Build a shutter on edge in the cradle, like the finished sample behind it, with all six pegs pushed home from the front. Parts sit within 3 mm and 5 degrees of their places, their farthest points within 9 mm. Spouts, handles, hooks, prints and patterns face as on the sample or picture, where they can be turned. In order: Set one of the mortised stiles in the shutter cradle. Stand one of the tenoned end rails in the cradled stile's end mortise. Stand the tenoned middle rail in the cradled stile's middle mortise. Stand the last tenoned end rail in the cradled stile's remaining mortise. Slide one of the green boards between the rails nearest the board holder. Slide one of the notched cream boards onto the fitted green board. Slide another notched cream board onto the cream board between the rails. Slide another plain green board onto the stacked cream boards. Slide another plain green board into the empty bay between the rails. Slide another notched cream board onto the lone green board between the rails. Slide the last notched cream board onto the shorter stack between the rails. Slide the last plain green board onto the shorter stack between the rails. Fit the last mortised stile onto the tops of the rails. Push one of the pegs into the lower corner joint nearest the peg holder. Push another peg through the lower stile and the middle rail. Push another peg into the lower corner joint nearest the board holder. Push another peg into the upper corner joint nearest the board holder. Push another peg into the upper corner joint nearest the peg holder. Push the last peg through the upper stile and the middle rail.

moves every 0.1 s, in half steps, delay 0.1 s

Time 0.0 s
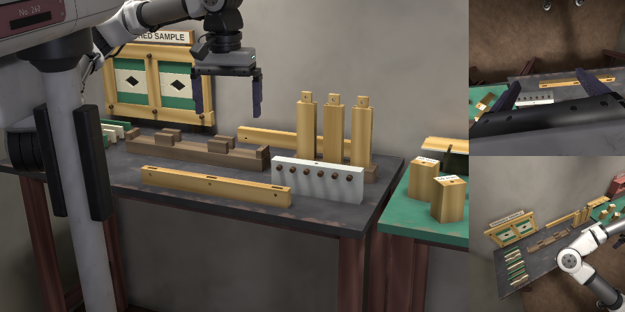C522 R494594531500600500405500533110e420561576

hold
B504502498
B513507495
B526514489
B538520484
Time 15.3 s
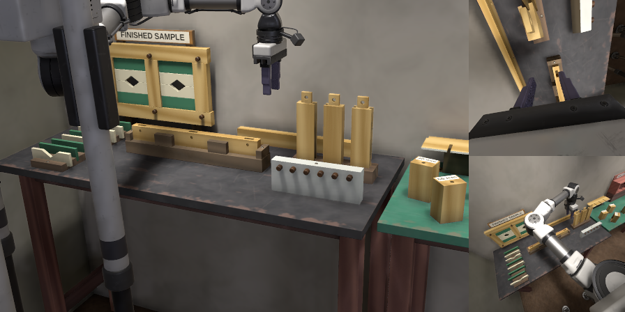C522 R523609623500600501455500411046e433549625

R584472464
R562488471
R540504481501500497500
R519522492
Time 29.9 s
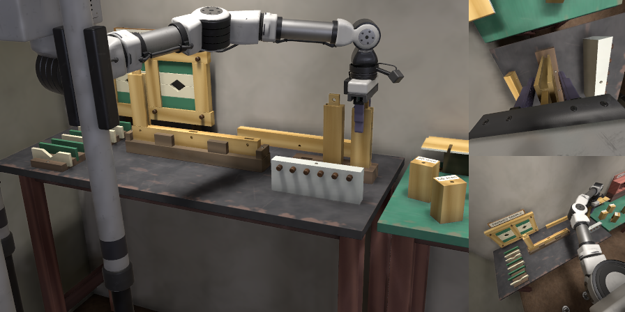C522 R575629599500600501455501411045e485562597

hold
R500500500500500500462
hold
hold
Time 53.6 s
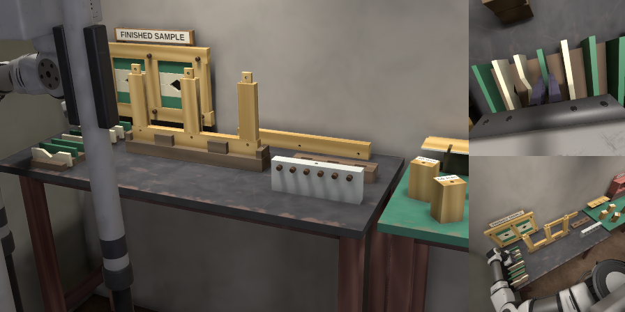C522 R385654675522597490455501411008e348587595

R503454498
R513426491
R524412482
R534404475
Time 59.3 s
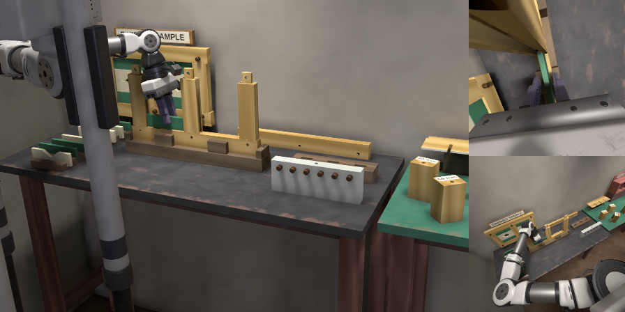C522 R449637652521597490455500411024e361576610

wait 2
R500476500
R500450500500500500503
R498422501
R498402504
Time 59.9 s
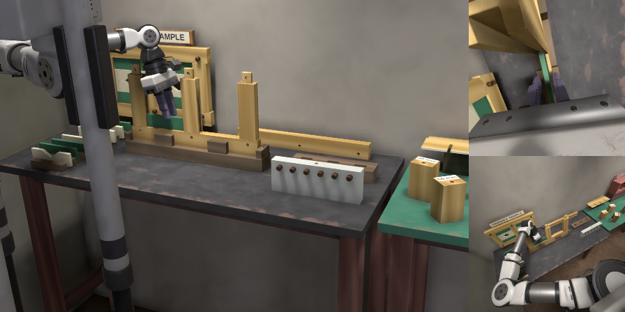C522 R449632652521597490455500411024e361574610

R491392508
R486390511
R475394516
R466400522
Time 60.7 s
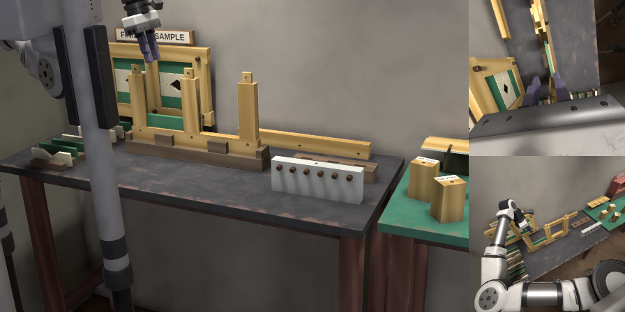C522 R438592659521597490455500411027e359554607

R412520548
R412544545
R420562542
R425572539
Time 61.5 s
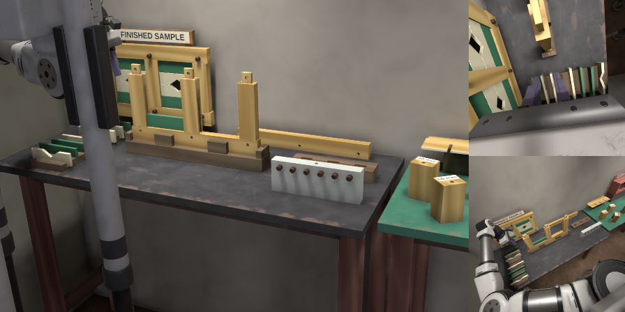C522 R406610677522597489455500411027e353565603

R450596523
R455598522
R464596518
R475590514
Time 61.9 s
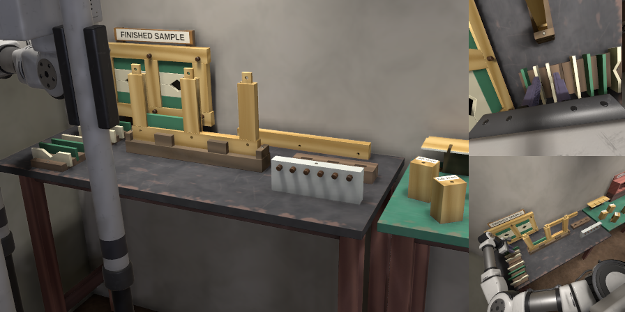C522 R395630682521597489455500411027e353575603

R487568506
R496546501
R498522501
hold
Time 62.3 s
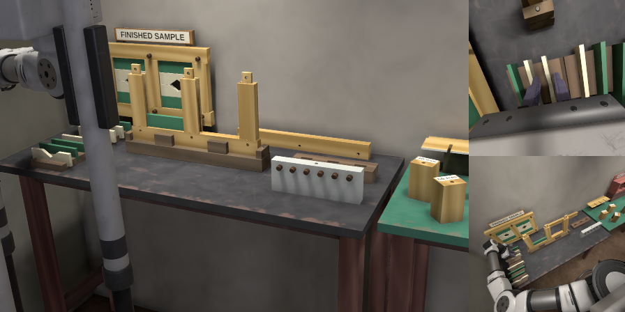C522 R392645683521597489455500411027e354582603

hold
hold
hold
R502520499
R502542499
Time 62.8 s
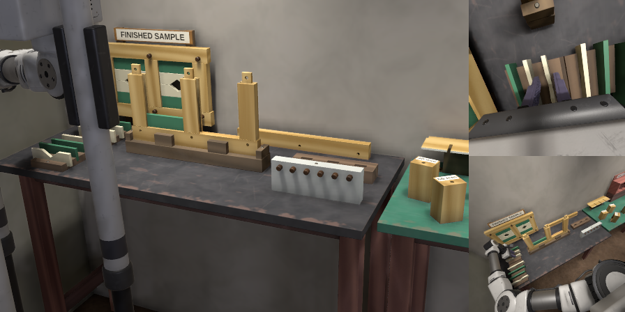C522 R392646683521597489455500411027e354582603

R502552499
R500544500
R498526501
hold
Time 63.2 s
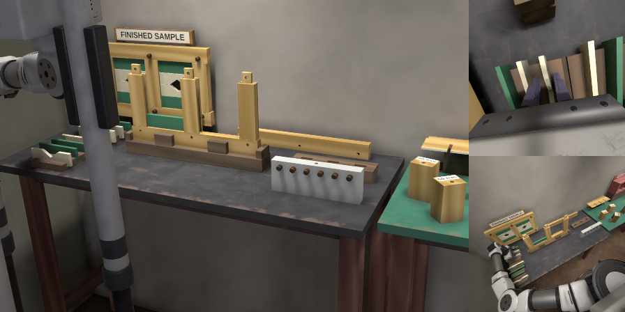C522 R392655683521597489455500411027e355586603

hold
R500500500500500500473
hold
hold
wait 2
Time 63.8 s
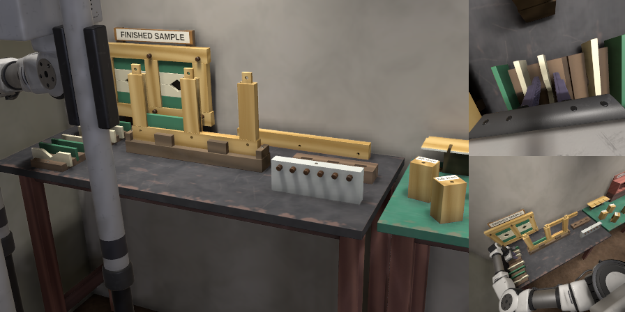C522 R392656683521597489455500411020e356587603

hold
hold
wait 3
R502476499
R502450496
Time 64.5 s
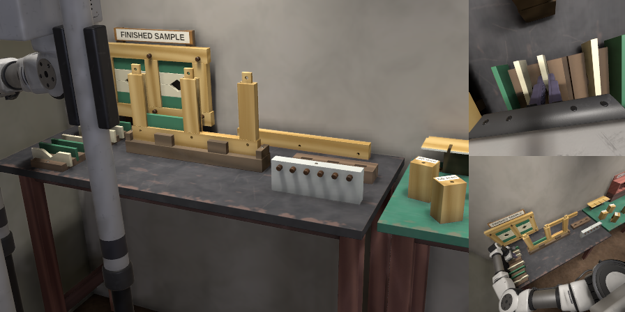C522 R392656683521597489455500411008e356587603

R506420487
R514406474
R522398464
R529400457
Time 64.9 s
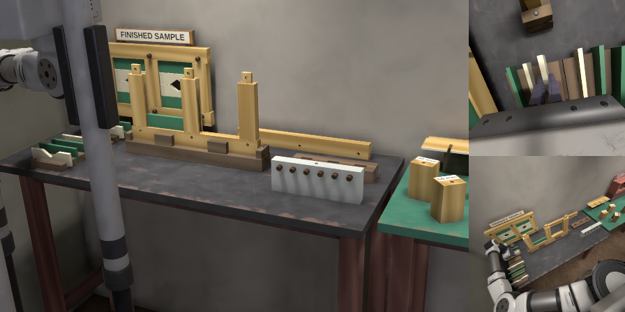C522 R393642681521597490455500411008e352580601

R535400455
R542404454
R547408451
R553412449
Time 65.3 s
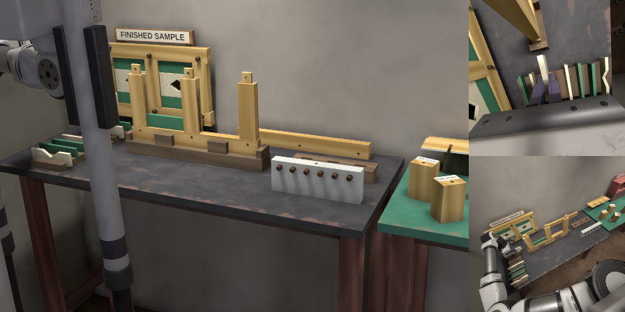C522 R400621672521597490455500411008e347570597

R558416450
R564422451
R571428451
R578432452
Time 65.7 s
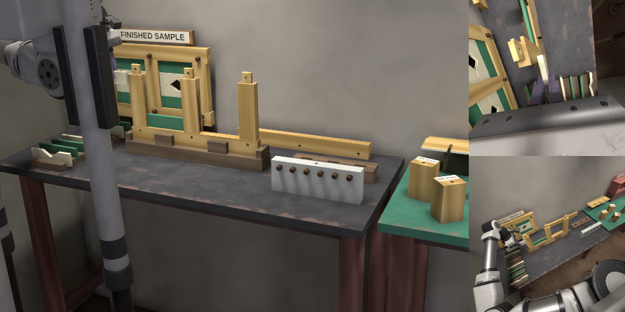C522 R412603661521597490455500411008e346562596

R586440456
R591450460
R599462469
R604474480
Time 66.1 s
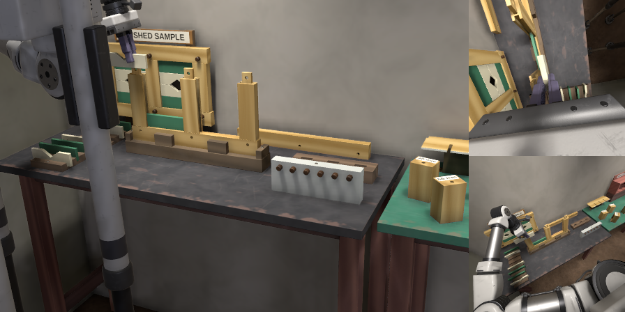C522 R429591652521597490455500411008e351554599

R598492493
R581508507
R551526512
R524538508
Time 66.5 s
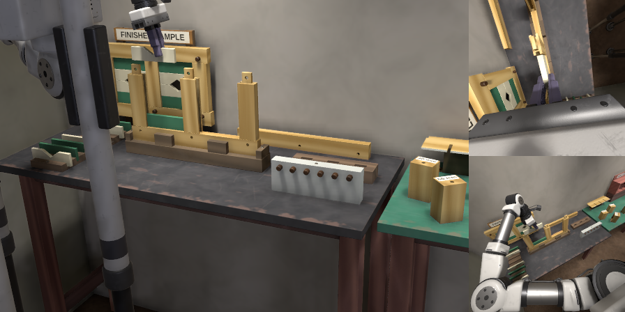C522 R449588650521597489455500411008e362551609

R507544503
R501538502
R498524501
hold
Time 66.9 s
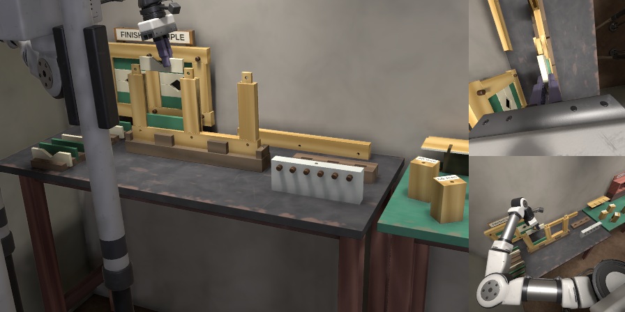C522 R452596651521597490455500411008e363555611

hold
hold
R500500500
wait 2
R500504500
R501508502
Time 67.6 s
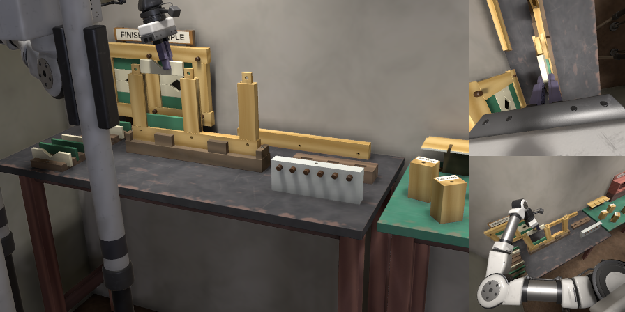C522 R452598651521597490455500411008e363555610

R501514502
R500518500
R499514498
hold
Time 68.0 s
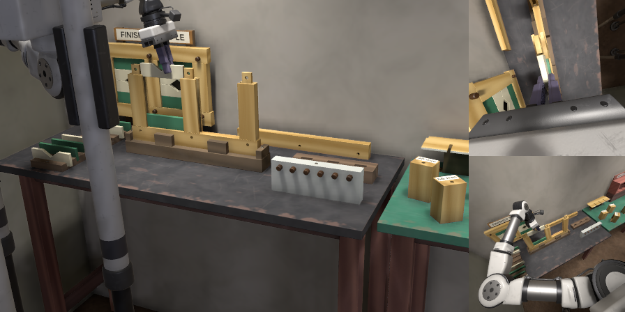C522 R452601651521597490455500411008e363557611

hold
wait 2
R500522500
R500546500
R500570500
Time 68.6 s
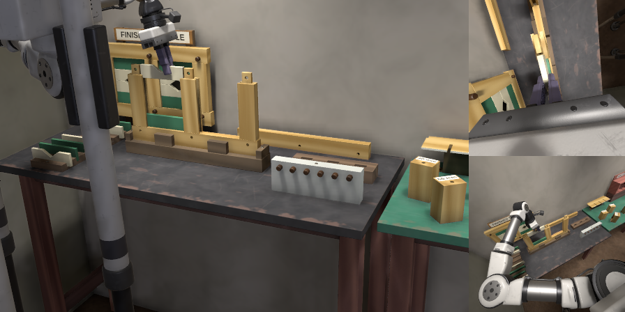C522 R452602651521597490455500411008e363558611

R500580500
R500586500
R500582500
R500566500
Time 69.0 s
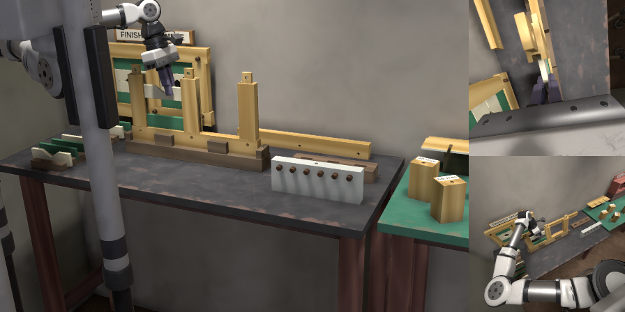C522 R452618651521597489455500411008e362565611

R500546500
R500524500
hold
hold
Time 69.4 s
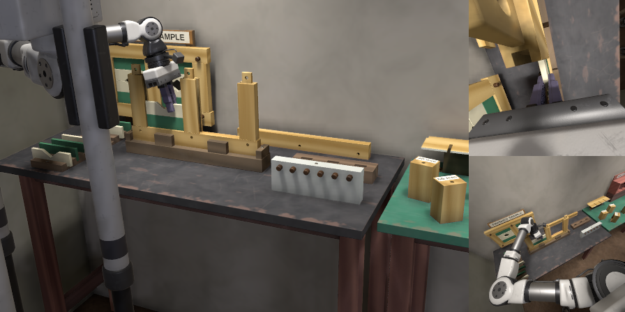C522 R452628651521597490455500411008e362570611

R500502500
R500500500501500502516
hold
hold
hold
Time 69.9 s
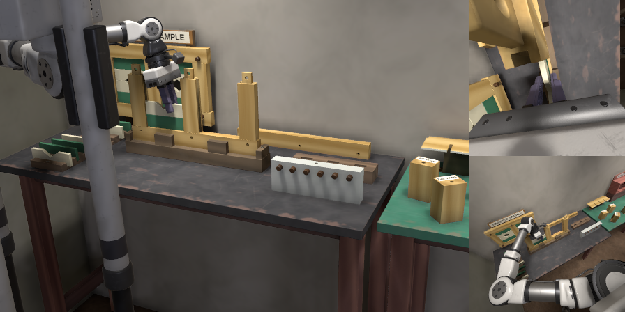C522 R452628651521597490455501411023e362570611

hold
hold
R500478500
R499456498500500500503
R492440495
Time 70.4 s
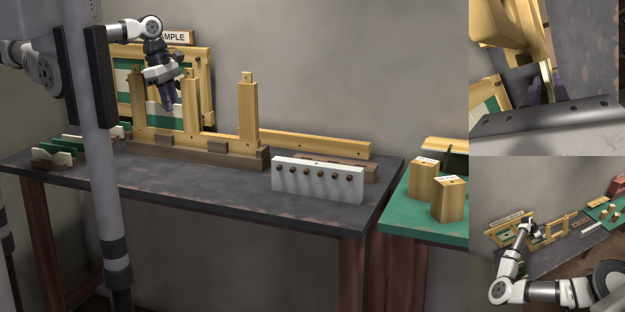C522 R452625651521597490455501411024e362569611

R479436490
R454442480
R429454472
R409472473
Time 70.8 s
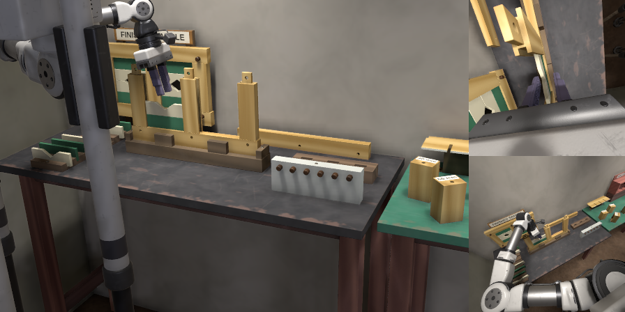C522 R445613648521597491455501411027e358563607

R400490479
R399512492
R402524507
R408534531
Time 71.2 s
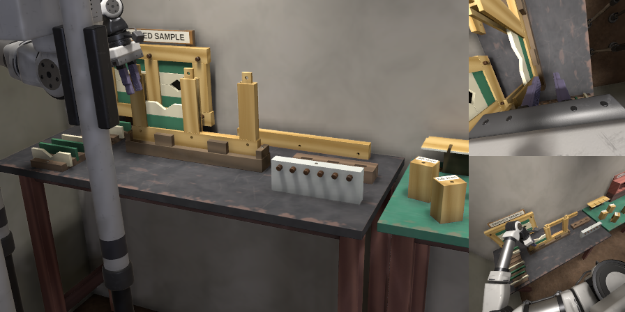C522 R425612645521597491455501411027e345563594

R418540551
R433544570
R444542579500500500500
R455538589
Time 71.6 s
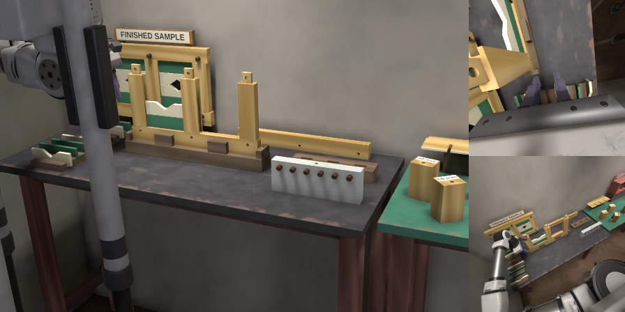C522 R409620656521597490455500411027e342568590

R463536593
R467536596
R470538596
R474542596
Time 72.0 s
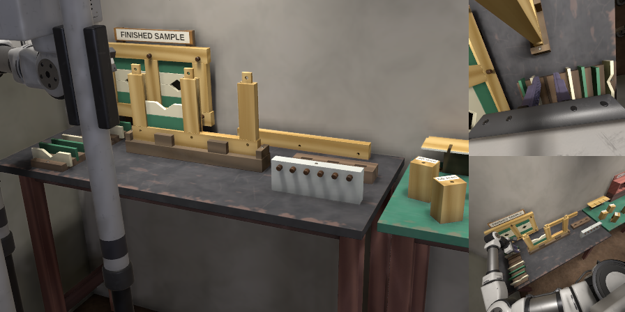C522 R401628675522597489455500411027e348572598

R477548589
R484556567
R490560543
R495552522
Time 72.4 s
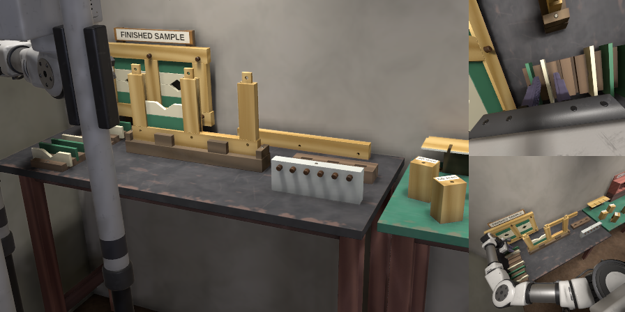C522 R397639691521597489455500411027e360576609

R498540508
R503522501
hold
hold
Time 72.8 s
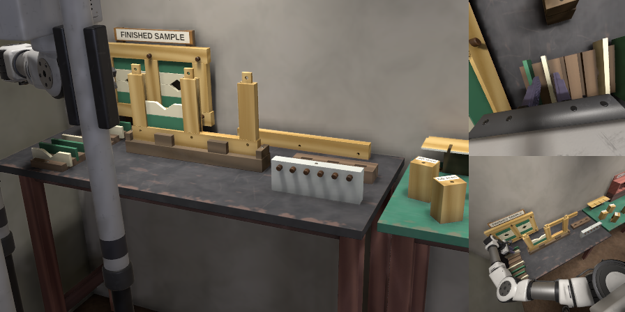C522 R396646692521597489455500411027e363580611

hold
hold
R500522500
R500542500
R500552500
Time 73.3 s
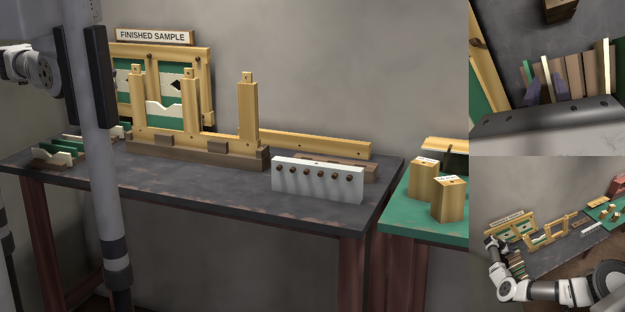C522 R396647692521597490455500411027e363581611

R500544500
R500526500
R500510500
hold
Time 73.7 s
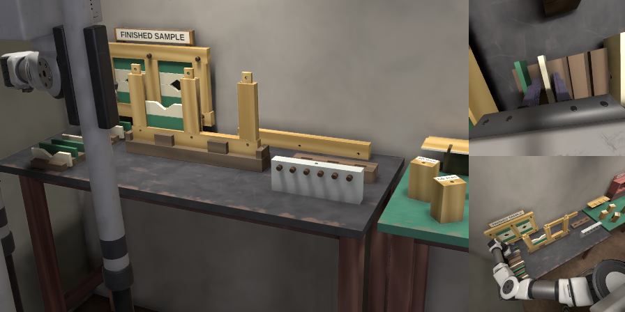C522 R396656692521597489455500411027e365585611

R500500500500500500473
hold
hold
hold
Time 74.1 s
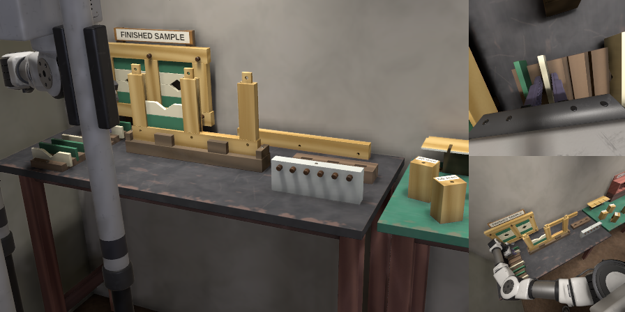C522 R396656692521597490455500411013e365585611

hold
hold
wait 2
R500478500
R502454499
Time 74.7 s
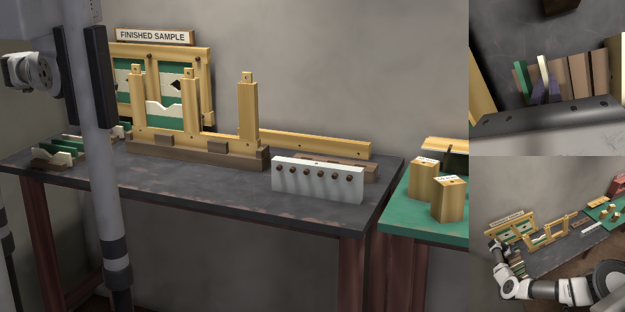C522 R396656692521597489455500411008e365585611

R515428493
R532418484
R549414476
R559416469
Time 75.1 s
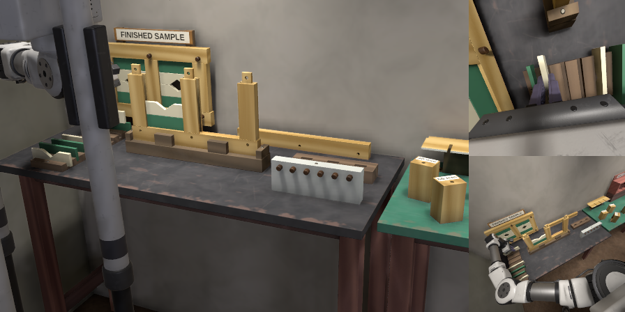C522 R401641690521597490455501411008e362579610

R564420466
R567422464
R569426463
R570428461
